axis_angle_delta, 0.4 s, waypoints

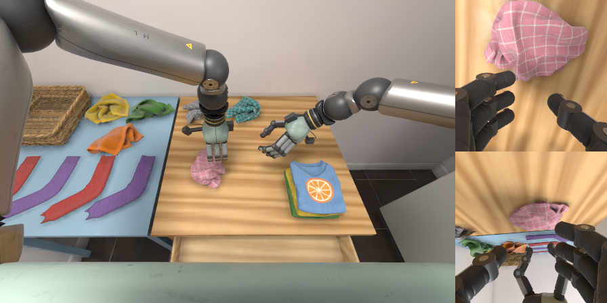R 516 -129 953, 0 74 -68, -100 0 0, 50, tips 0 -35 145, 23 33 147, 0 33 146, -23 33 146. L 502 36 927, -1 1 -100, 100 10 -1, 34, tips 0 27 145, 23 -25 146, 0 -25 147, -23 -25 146. Base. Head 0 54. Camera 128 -1 1446, 58 0 -82, 0 -100 0

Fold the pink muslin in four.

right position: 0.0 0.0 0.0; gripper: 5.1; thumb: 0.0 -0.1 0.0; index: 0.0 0.0 0.0; middle: 0.0 0.0 0.0; ring: 0.0 0.1 0.0
left position: 0.1 -1.3 -7.3; rotation: 0.01 0.00 1.00 9.6; gripper: 3.4; thumb: 0.0 0.0 0.0; index: 0.0 0.0 0.0; middle: 0.0 0.0 0.0; ring: 0.0 0.0 0.0
base: 0.0 0.0 0.0
head: 0.1 0.0
